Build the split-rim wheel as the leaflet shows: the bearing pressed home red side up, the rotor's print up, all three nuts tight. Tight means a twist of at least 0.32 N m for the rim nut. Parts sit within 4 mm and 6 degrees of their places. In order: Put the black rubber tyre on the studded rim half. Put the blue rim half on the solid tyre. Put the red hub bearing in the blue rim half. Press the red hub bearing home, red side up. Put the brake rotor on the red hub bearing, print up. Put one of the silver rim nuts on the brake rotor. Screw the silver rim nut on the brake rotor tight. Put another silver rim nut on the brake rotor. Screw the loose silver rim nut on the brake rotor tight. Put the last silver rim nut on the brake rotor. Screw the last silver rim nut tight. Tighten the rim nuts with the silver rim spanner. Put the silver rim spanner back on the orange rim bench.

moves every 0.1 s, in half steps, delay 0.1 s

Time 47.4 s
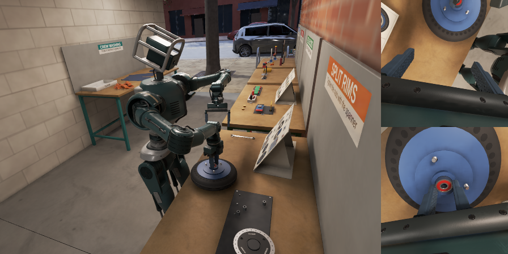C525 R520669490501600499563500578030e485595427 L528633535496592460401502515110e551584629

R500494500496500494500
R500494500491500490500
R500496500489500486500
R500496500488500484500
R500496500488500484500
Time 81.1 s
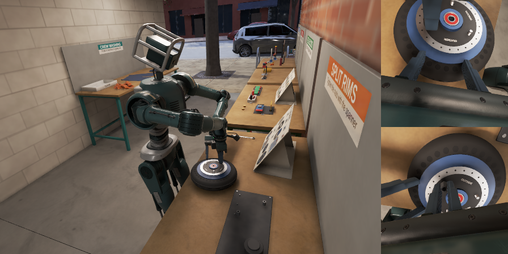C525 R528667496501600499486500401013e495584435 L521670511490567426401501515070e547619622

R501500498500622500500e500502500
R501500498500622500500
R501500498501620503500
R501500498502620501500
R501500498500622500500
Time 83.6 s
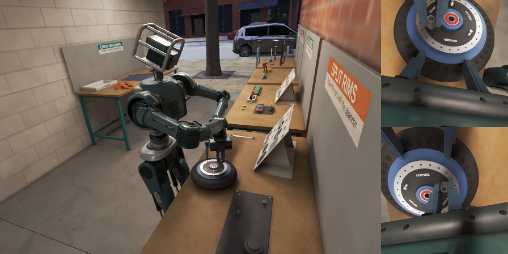C525 R528668496501600499598499518018e493593433 L521670511490567426401501515070e547619622

R501502498500398500500
R503502499500384500500
R502500501500380500500e504484502
R500500500500378500500
R500500500500380500500
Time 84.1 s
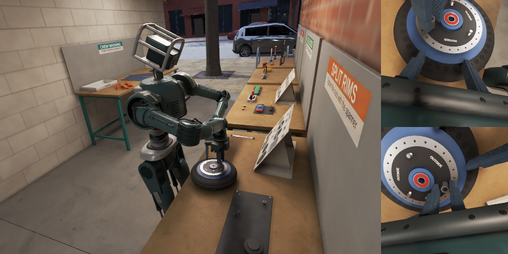C525 R528668496501600500540500592019e494590434 L521670511490567426401501515070e547619622

R503500499500380500500e505488504
R503500499500380500500
R500500500500378500500
R500502500500378500500e503492503
R501502498500378500500
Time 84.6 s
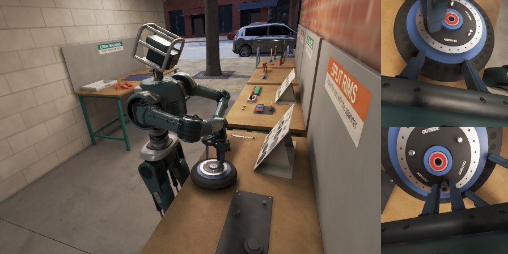C525 R528668496501600499434501575019e494588434 L521670511490567426401501515070e547619622

R503500499500380500500
R500500500500380500500e503490503
R500500500502380501500
R500500500502380501500
R503502499500380500500e503492503
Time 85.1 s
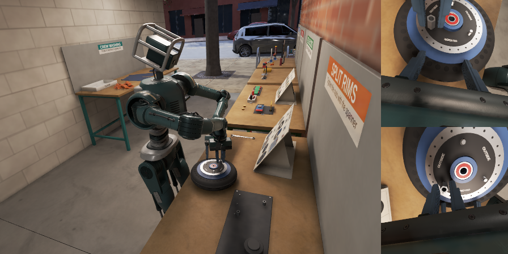C525 R528668496501600500404501474019e495586435 L521670511490567426401501515070e547619622

R503502499500378500500
R500500500500378500500e503486503
R501500498500380500500
R503500499501380498500
R500502500500380500500
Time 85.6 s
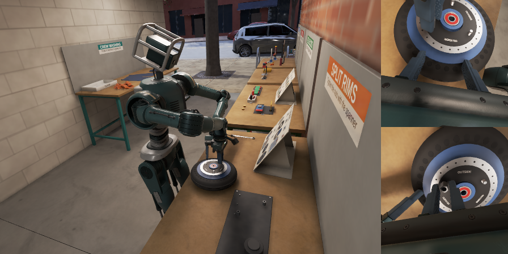C525 R528668496501600499482500402019e495583436 L521670511490567426401501515070e547619622

R500500500500386500489
R500500500500412500500e504492506
R501500498500450500500
R501500498500506500500
R503500499500558500494
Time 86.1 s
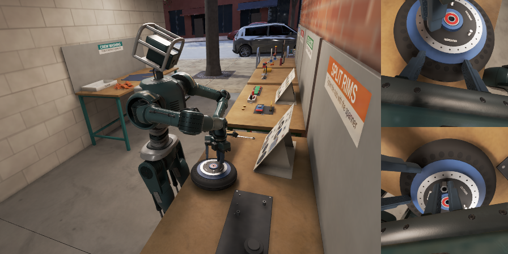C525 R528668496501600500553499415014e495582436 L521670511490567426401501515070e547619622

R503500499500594500500
R503500499500612500500
R501500498500618500500e497504497
R501500498500620500500
R501500498499620502500
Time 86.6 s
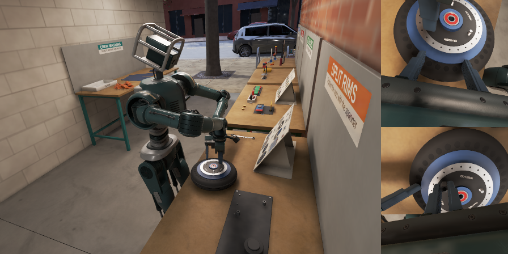C525 R528668496501600499454500411014e495584435 L521670511490567426401501515070e547619622

R501500498501622503500e497504497
R501500498500622500500
R501500498500620500500
R501500498499620502500
R501500498499620502500
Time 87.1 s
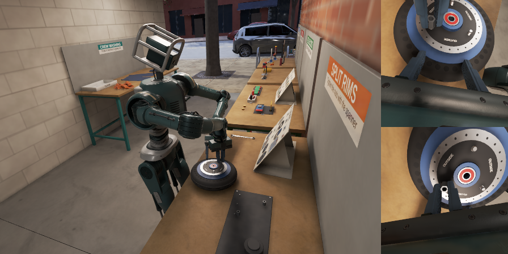C525 R528668496501600500400501492014e495586435 L521670511490567426401501515070e547619622

R501500498500620500500e497504497
R501500498500622500500
R501500498499622502500
R501500498499620502500
R501500498499620502500e500506500
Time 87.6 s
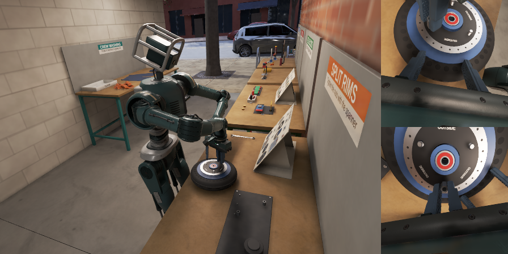C525 R529668496501600500450501586013e494589434 L521670511490567426401501515070e547619622

R501500498500622500500
R501500498500622500500
R500500500499620502500
R500500500499620502500e500506500
R500500500500620500500
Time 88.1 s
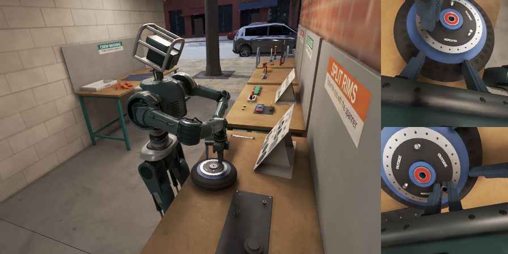C525 R528668496501600500556500583013e493591433 L521670511490567426401501515070e547619622

R500500500500620500500
R500500500500612500500
R500500500500572500500
hold
hold
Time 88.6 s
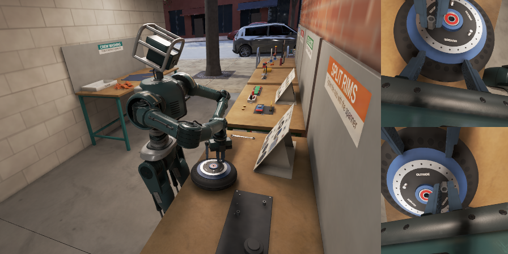C525 R528668496501600499600499510013e493594433 L521670511490567426401501515070e547619622

hold
R500500500502484501510
R500500500502464501506
R501502498500434500500e505488504
R501502498498406499500
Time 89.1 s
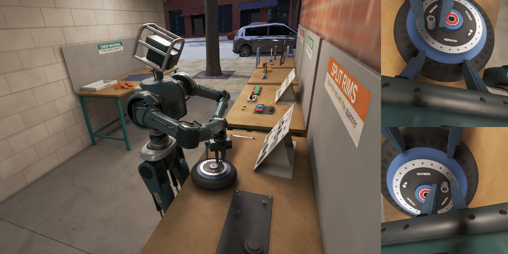C525 R528668496501600500596499528019e493593433 L521670511490567426401501515070e547619622

R502500501500392500500
R502500501500388500500
R501500498500388500500e505484504
R501500498500388500500
R502500501500388500500
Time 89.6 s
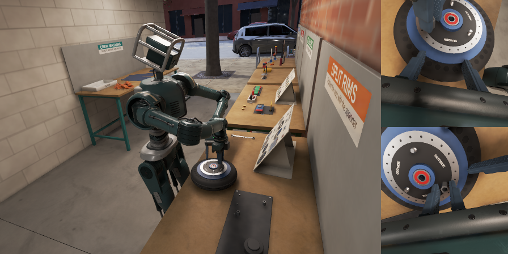C525 R528668496501600499528500596019e494589434 L521670511490567426401501515070e547619622

R500502500500388500500
R501502498500388500500
R501500498500388500500e501488503
R502500501502388501500
R502500501502388501500
